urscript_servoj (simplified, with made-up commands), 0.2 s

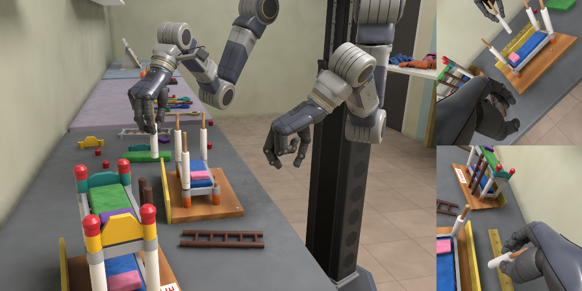R joints 1 36 -24 92 13 -86 3, 551 -43 182, 2 0 -100, 91 40 2, 9, tips 15 33 124, 23 57 125, 6 58 125, -10 42 56, -22 42 51. L joints 36 -1 -13 124 32 -101 -48, 364 219 132, 0 0 -100, -81 59 0, 25, tips 15 -27 124, 23 -67 126, 7 -67 125, -10 -40 66, -21 -39 59. Torso joints 579. Base. Camera 929 761 426, -55 -78 -32, -82 58 -1
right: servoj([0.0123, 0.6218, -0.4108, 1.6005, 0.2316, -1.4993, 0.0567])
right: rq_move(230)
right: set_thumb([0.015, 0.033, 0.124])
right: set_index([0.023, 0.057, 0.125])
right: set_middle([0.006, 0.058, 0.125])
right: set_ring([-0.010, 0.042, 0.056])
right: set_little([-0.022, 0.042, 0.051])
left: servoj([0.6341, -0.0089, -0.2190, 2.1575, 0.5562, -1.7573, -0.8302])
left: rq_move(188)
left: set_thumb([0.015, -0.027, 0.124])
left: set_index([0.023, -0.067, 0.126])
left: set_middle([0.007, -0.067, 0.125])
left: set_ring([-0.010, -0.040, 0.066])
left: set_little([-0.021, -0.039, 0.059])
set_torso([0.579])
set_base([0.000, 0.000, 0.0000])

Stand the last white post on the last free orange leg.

right: servoj([-0.0812, 0.6517, -0.4358, 1.6408, 0.2060, -1.5619, 0.1559])
right: rq_move(255)
right: set_thumb([0.017, 0.050, 0.118])
right: set_index([0.022, 0.049, 0.122])
right: set_middle([0.006, 0.048, 0.121])
right: set_ring([-0.010, 0.043, 0.056])
right: set_little([-0.022, 0.042, 0.050])
left: set_index([0.024, -0.068, 0.126])
left: set_little([-0.021, -0.040, 0.059])
